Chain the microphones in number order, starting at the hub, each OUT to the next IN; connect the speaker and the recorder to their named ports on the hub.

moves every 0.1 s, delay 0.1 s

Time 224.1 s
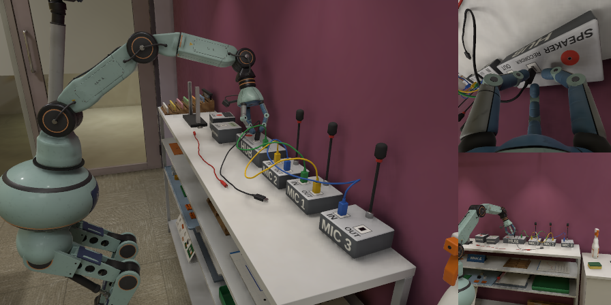C521 R525583532516592464569516571021t500482645i518510645m485509645e430516544

R505494491517499505500t500503501i499499501m502499501
R506497491516499505500t500503500i496498500
R505498492513499504500i496497500
R503499493509499503500t500500501i498499500
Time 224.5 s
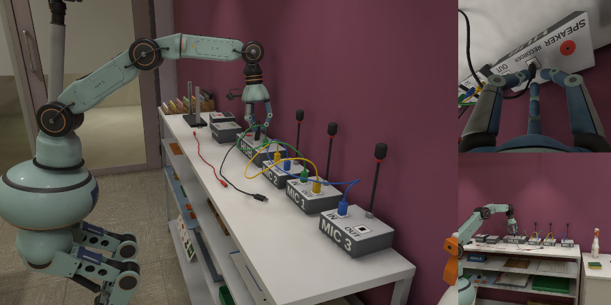C521 R527580530509599489567502574017t500484646i516509646m487508646e435521535

R501500496505499501500t500503499i497498498m505497498
R500501499502500500500t500501500i499500500m500499500
Ri499499501
Rm498501501
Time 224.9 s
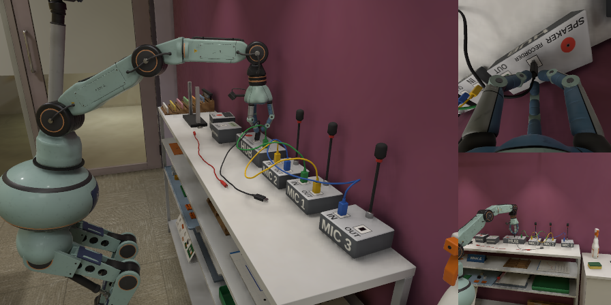C521 R528580528507600498567497575011t500486646i513507646m489506646e437525532

R500499500t500504500i496498500m503499500
R498498500t500505500i495497499m504498500
R497497499t500505500i495497500m504498500
Rt500505500i496498500m504498500
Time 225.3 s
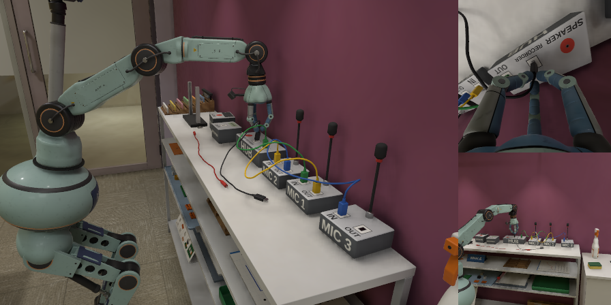C521 R527580528507600498567497575006t500490647i510505646m490505646e437524532

R499499500t500505500i496498500m504498500
Rt500506500i495497500m505497500
Rt500507499m501499499
R500501500i499499499
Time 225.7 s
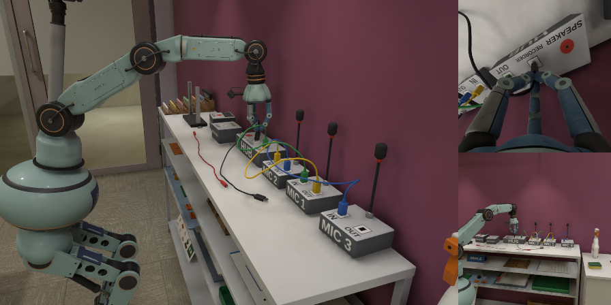C521 R527579528507600498567497575001t500492649i507504648m491506648e436523532

Rt500510495i490494494m511492494
R498501501
R496501501
R497506501
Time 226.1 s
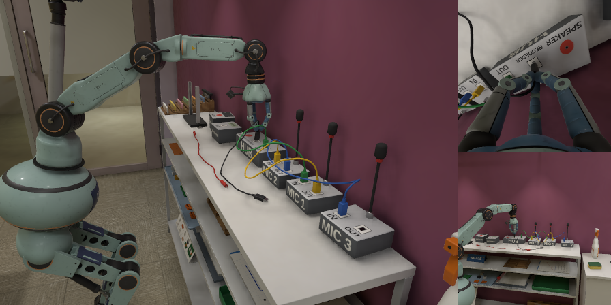C521 R526579528507600498567497575000t500493648i506504648m491506648e436522532

R499511501
R500515500
R501519500
R501520500
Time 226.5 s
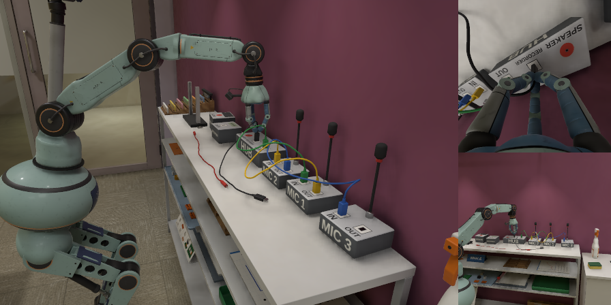C521 R525581528508600498567496575000t500493648i506503647m491506648e434521532

R501522500t500510495i490494494m512492494
R502521500t500511494i488494493m513491493
Rt500511494m514490492
Rt500512494i486493492m515489492
Rt500513494i485493491m516488491
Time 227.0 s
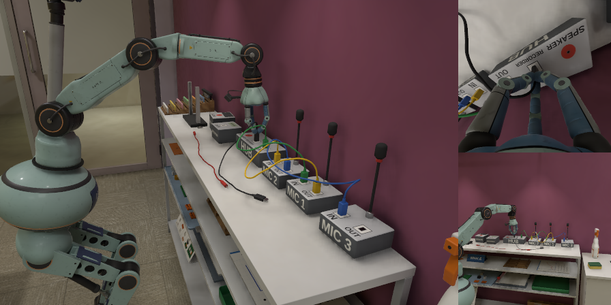C521 R525582528508600498567496574000t500494647i507502647m491507647e434520532

Rt500514493i484492490m517488490
R503515501i483492490m518487490
R503510501i483492489m518487489
R503505501t500507495i490496493m512491493
R503501500t500494499i503504498m499499498
R502501500t500485499i512510499m490504499
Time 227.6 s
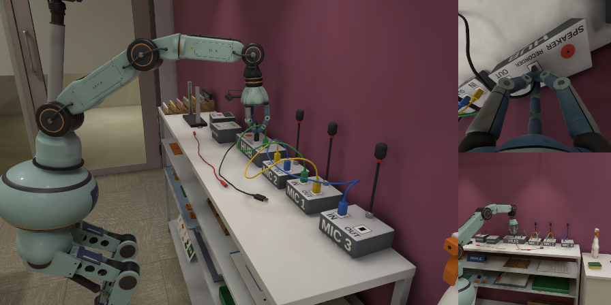C521 R525581528507600498567497574000t500493647i507501647m491507647e434521532

R502501500t500484500i514512501m488506500
R501499500t500487500i512510501m489506501
R499496501t500496500i505503501m496502501
R495490508t500501500i500500501
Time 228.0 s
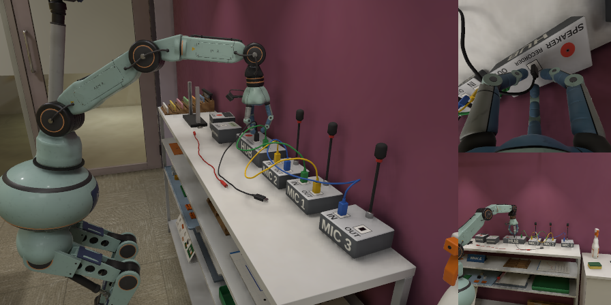C521 R526581528507600498567497575028t500477646i519511646m482511646e435522532

R490482515i499499500
R485474521
R482471522499498500500
R481474508496492498500
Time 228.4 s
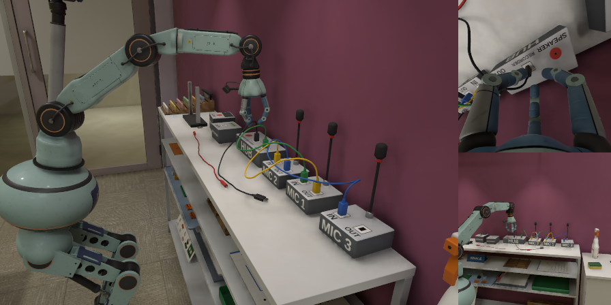C521 R522574534507600498567497575028t500478646i519511647m481511647e431516535

R481481490493487495500
R482488476492485494500
R485493469491484495500
R488497466491484495500
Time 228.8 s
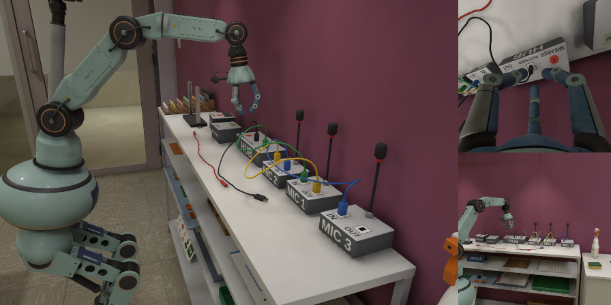C521 R514565532514599491553500585028t500478646i519511646m481511647e418502536

R490498466491485496500
R492498465490485496500
R494498465489485496500
R496499465489485496500
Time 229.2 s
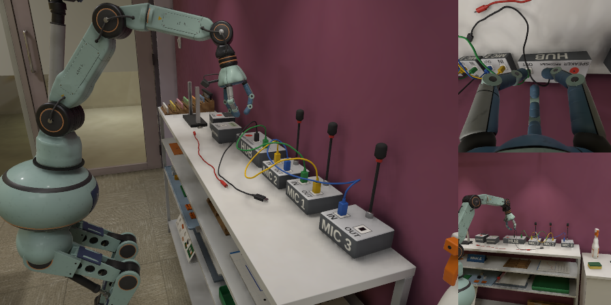C521 R509564516524595482532510594028t500478646i519511646m481511647e409495534

R499500465489486497500
R501500464488486497500
R502500465487486497500
R503500465487486498500
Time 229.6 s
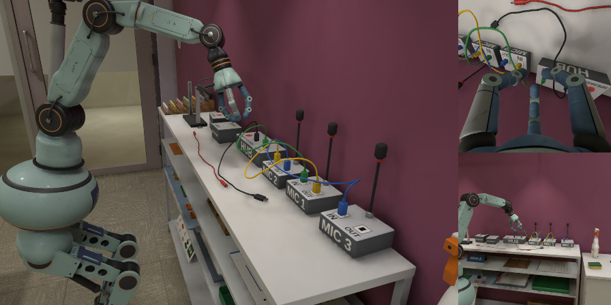C521 R509564500534590473511525596028t500478646i519511646m481511647e404491531

R504500465487486498500
R504501465487487499500
R504500465486487499500
R503501465486487499500
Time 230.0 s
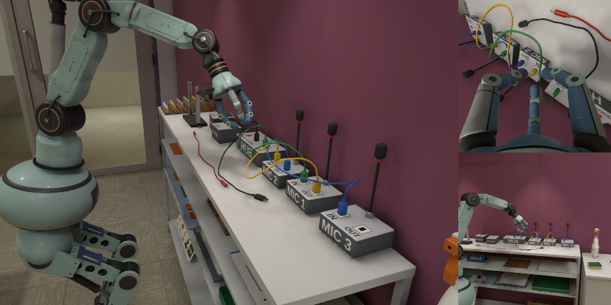C521 R511563485542583464492543590028t500478646i519511646m481511647e403491529

R504502465486488499500
R503505465485489499500
R503509466485489500500
R502517471485489500500
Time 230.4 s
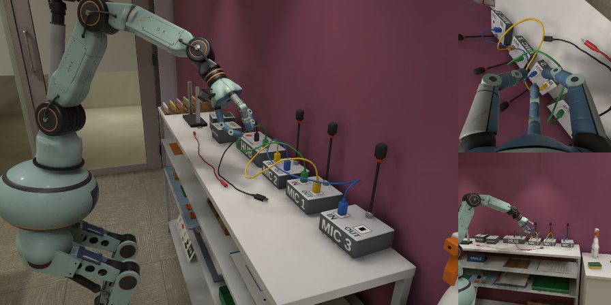C521 R512564469551574455477561575028t500478646i519511646m481511647e403491526

R501524476485490500500
R499523488488492500500
R498520496491494501500
R498518499492495501500
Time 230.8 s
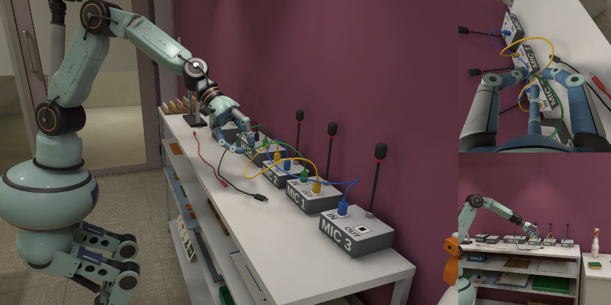C521 R513573459557564449466575557028t500478646i519511646m481511647e406493523

R499518499492495501500
R499519500492495501500
R498519501493496501500
R498519502494497500500
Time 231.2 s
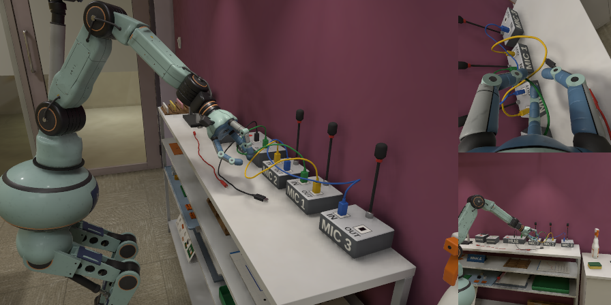C521 R512581458560559446461580545028t500478646i519511646m481511647e409495522

R498519502495497500500
R499519502497498500500
R499517502
R499512501
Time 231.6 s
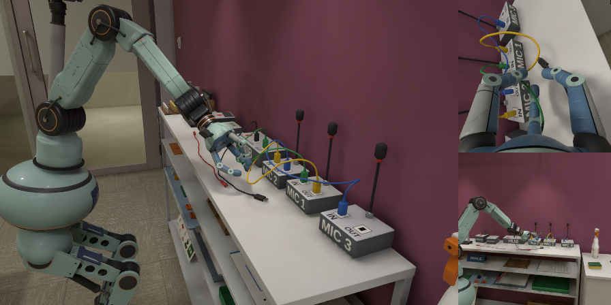C521 R511589459562556445459583538028t500478646i519511646m481511647e413498521

R499506500
R499502500
hold
hold
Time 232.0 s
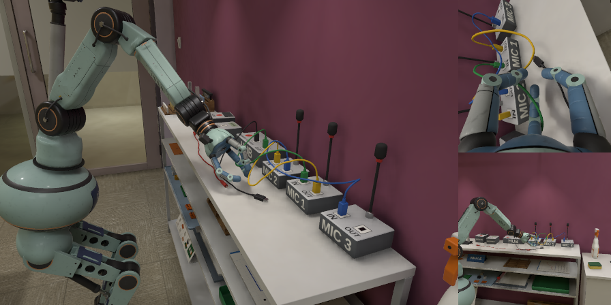C521 R511592459562556445459583537028t500478646i519511646m481511647e414499521

R496492504
R491484508
R488479511
R487479511
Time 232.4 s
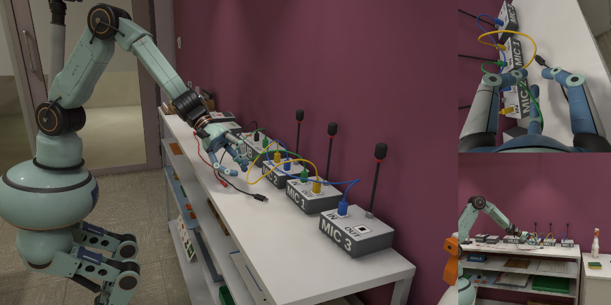C521 R509588462562555445459583537028t500478646i519511646m481511647e411497523

R488477510501500502500
R489477509502500503500
R492480507503500504500
R494483505504500504500
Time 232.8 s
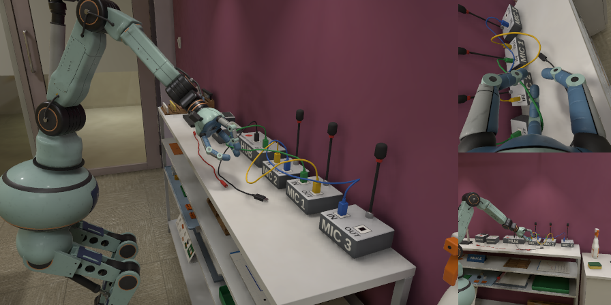C521 R503578466560558446457581539028t500478646i519511646m481511647e402491526

R496485504504500505500
R496485504504500505500
R496485504504500505500
R495485504504500505500m500500499
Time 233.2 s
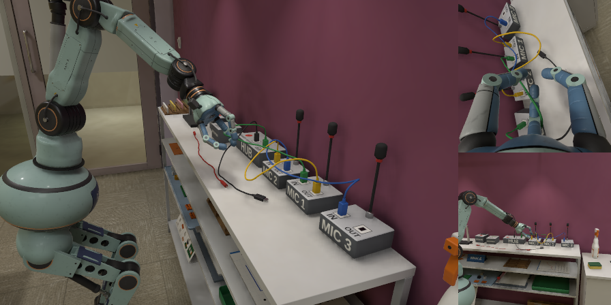C521 R501571468556566449451576544028t500478646i519511646m481511647e397488528

R495486504504500505500
R495485504504500505500
R495485504505500505500m501501500
R495485504505500505500
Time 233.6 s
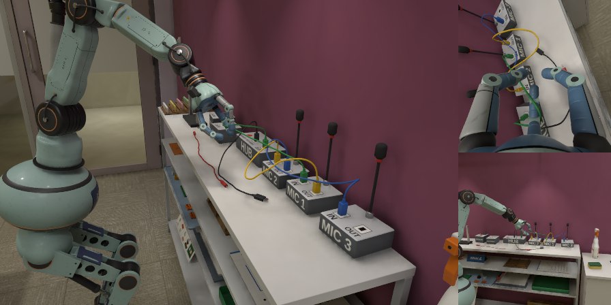C521 R499565470551572454446569548028t500478646i519511646m480510646e394486529

R497490504
R498495503501499501500
R498497502
Rm503502499
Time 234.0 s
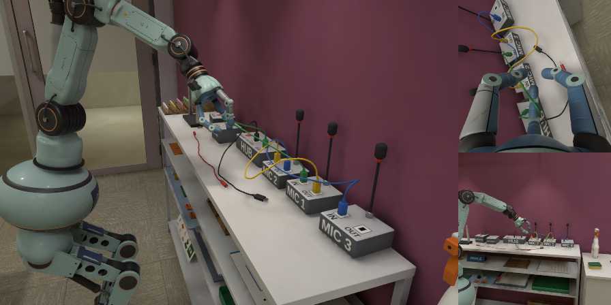C521 R499562471548576456444565551029t500478646i519511646m479510647e392486529

Rm504502499
hold
Rm505502499
Rm505503499
R499499501501498500500
R503501501502493498500
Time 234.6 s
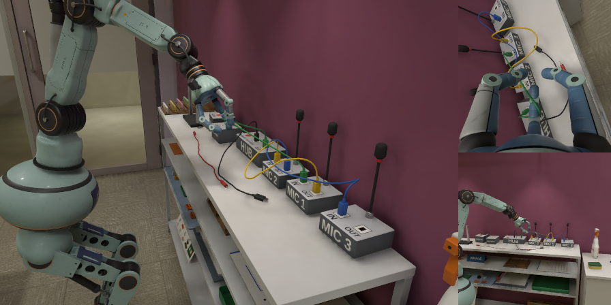C521 R499562471548576457443565551028t500478646i519511646m481511647e392486529

R508502501502487496500
R508502501501488495500
R507501501501491496500
R504501501m501500500
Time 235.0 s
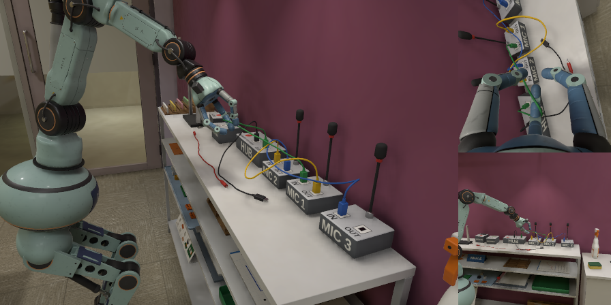C521 R502563472558574466440567544027t500478646i519511646m483513646e393486528

R501501500500498499500m500499500
Rm499499500
hold
Rm499499500
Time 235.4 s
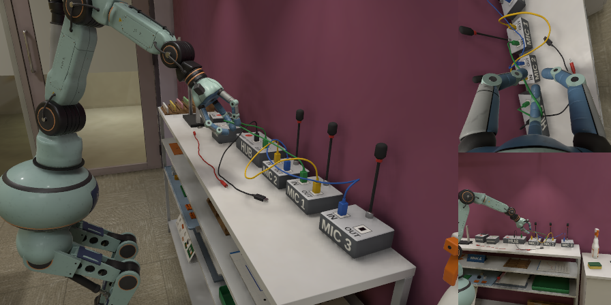C521 R503563472560574468439567542027t500478646i519511646m483512646e393486528

Rm499499500
hold
R501500501m499500501
R502500502m499500501
Rm499500501
R501500501500499500500m499500500
R502500501
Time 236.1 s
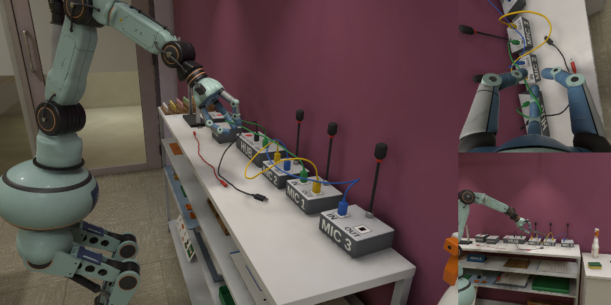C521 R503563472560574468439567542028t500478646i519511646m481511647e393486528

R502500502
R502501502499499500500
hold
R501500501
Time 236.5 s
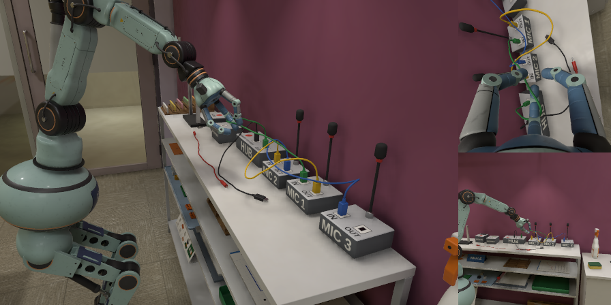C521 R504563473560573469439568541028t500478646i519511646m480511647e393486528

R501500501500500499500
Rm501500500
hold
hold
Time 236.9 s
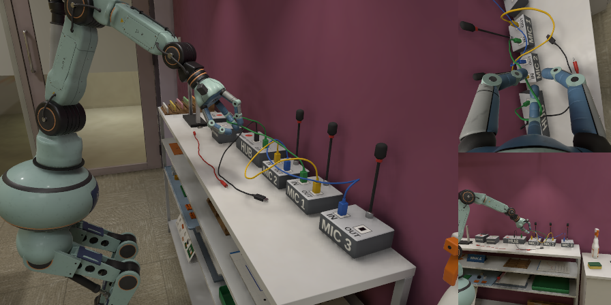C521 R505563473561573469439568540028t500478646i519511646m481511647e393486528

R500500500502502499500t500488500i510506500m489506500
R500500499504504498500t500476500i521512500m479512500
R499500498504505498500t500474500i523513500m477513500
R499500498504505498500
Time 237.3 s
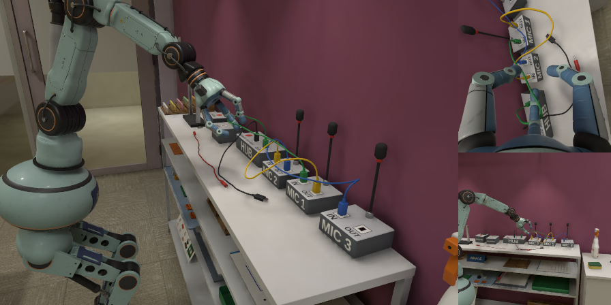C521 R505563473561573469442568545058t500462647i532518647m468518647e393486528

R499500499504505498500
R499501499505506498500
R499501499505506498500
R499500499504505498500
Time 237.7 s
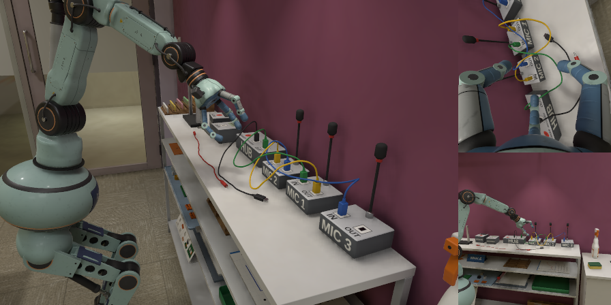C521 R504563472561573469448566554083t500450647i543525646m457525647e393486527

R499500499504505498500
R499501499504505498500
R499501499504505498500
R499501499504505498500
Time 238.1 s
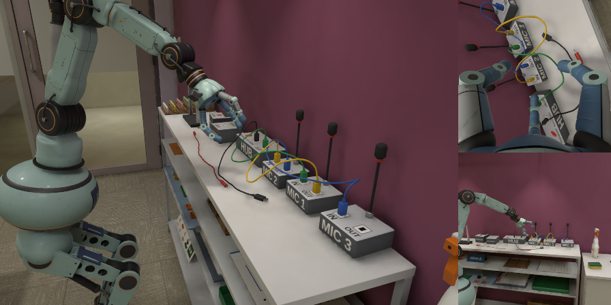C521 R504564472561573469455564562084t500450647i543525646m457525647e393486527

R499500499504505498500
R499501500505505498500
R499501500505505497500
R499501500504505497500
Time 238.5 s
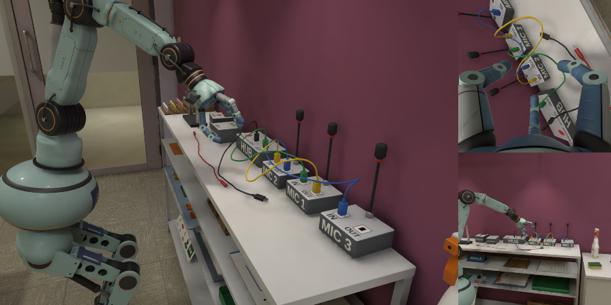C521 R503564472561573469462561570084t500450647i543525646m457525647e393486527

R498501500504505498500
R498500501504505498500
R495495504
R492489508501501500500
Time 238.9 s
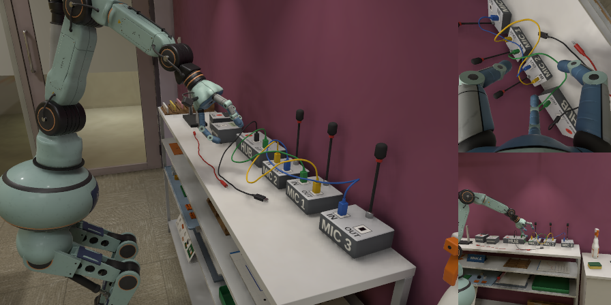C521 R502564472561573469470558576084t500450647i543525646m457525647e393486528

R490485510
R490485511
R490484511
R490485510
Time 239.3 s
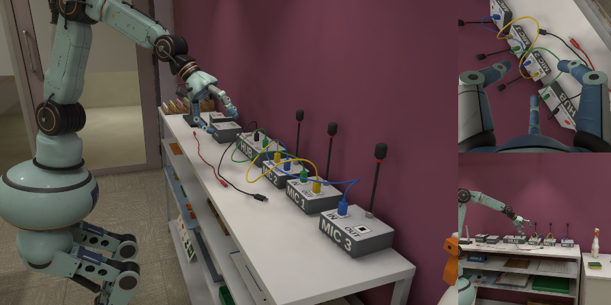C521 R498558477561573469470558576084t500450647i543525646m457525647e387484531

R491487509
R493489508
R495493505
R498497502
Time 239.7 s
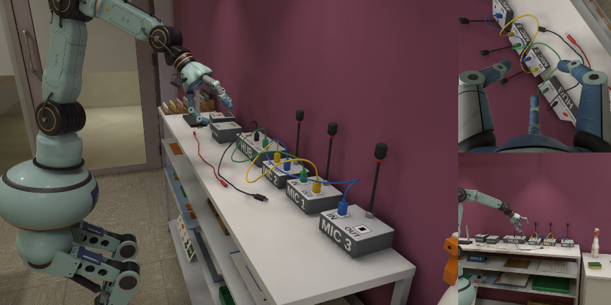C521 R494552480561573469470558576084t500450647i543525646m457525647e381482533

hold
hold
R500500500
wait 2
R495508496497498500500t500512500i490494500m510494500
R490517491493497501500
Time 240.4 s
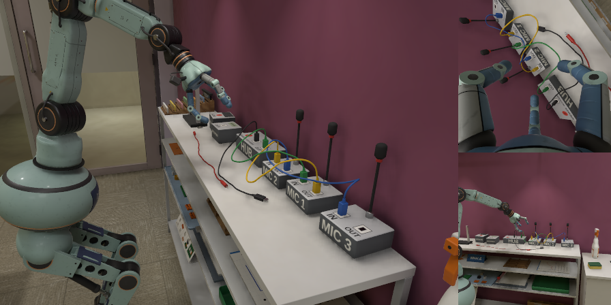C521 R494552481561573469470558576084t500450647i543525646m457525647e380482534

R486524487491496502500t500512500i489494500m510494500
R486527485490495502500t500512500i490494500m511494500
R488530483490495502500t500512500i490494500m511494500
R490531483490494502500t500512500i490494500m511494500
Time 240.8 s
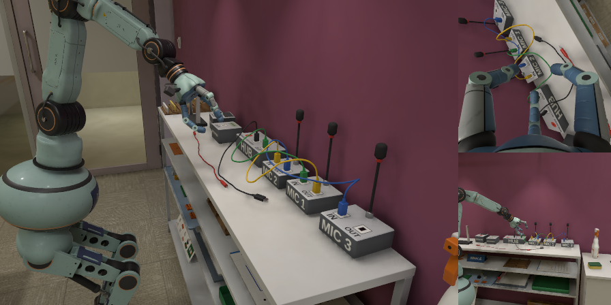C521 R489561475561570464464566566056t500465647i532518647m468518647e380482534

R493532483490494503500t500505500i490495500m505497499
R497531483491493502500t500505500i496498500m506497499
R502530485492493502500t500501500m502499500
R506528485493493501500t500507498i493496497m509495497
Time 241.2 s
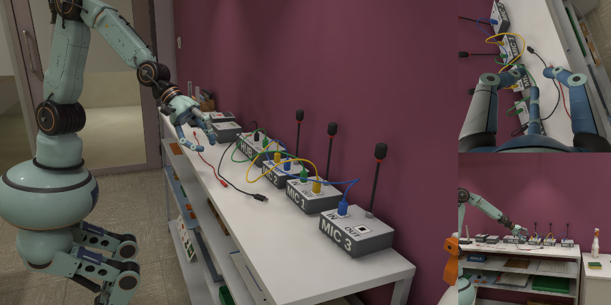C521 R486575468563567460456573552033t500475647i521512647m478513647e386483530

R511526485493492500500t500501500i498499500m502499500
R514523486493491499500t500507498i491495497m508495497
R516518489493492498500t500498501i501501501m498501501
R518513491494493498500t500498501i502501501
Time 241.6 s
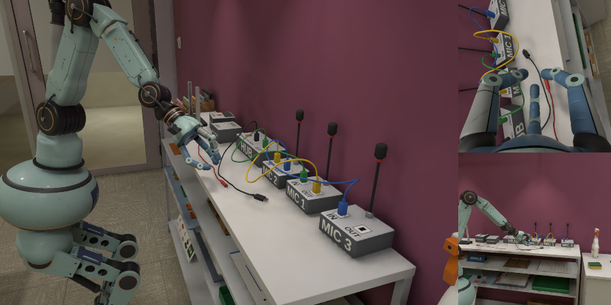C521 R491586462567563461450577538023t500480646i517510645m484510645e397488523

R519509492495494497500
R520506492495494497500
R521504493
R521503494499499499500
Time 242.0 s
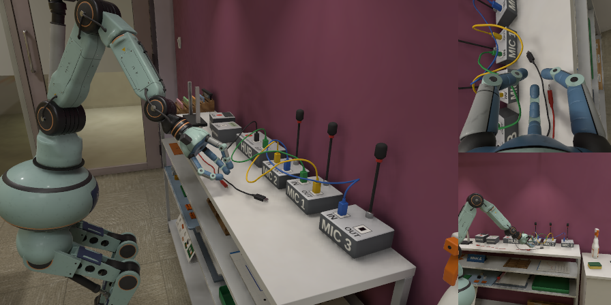C521 R499591458573557463449582527027t500478647i518511646m482511646e405493518

R519503495
R516502496
R510501497
R504500499
